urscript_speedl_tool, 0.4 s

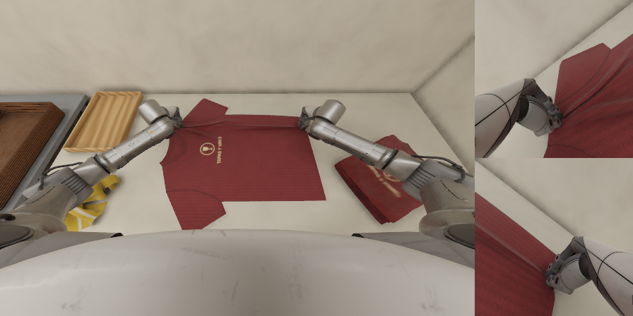R 321 655 558, 0 100 2, 0 -2 100, 0, tips 17 40 135, 25 52 135, 8 52 136, -11 51 131. L -291 655 558, 0 100 2, 0 2 -100, 0, tips 17 -41 134, 25 -53 135, 8 -56 136, -11 -51 132. Base. Head 0 60. Camera 674, 0 87 49, 100 0 0

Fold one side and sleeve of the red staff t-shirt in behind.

speedl(in_tool([0.000, 0.000, -0.080, 0.00, 0.00, 0.00]), a=5) # right
rq_move(255) # right
set_thumb([0.000, 0.000, 0.000]) # right
set_index([0.000, -0.003, -0.001]) # right
set_middle([0.000, 0.000, 0.000]) # right
set_ring([0.000, 0.000, 0.000]) # right
speedl(in_tool([0.001, 0.000, -0.080, -0.01, -0.02, 0.00]), a=5) # left
rq_move(254) # left
set_thumb([0.000, 0.000, 0.000]) # left
set_index([0.000, 0.000, 0.000]) # left
set_middle([0.000, 0.000, 0.000]) # left
set_ring([0.000, 0.000, 0.000]) # left
set_base([0.000, 0.000, 0.000])
set_head([0.00, 0.00])
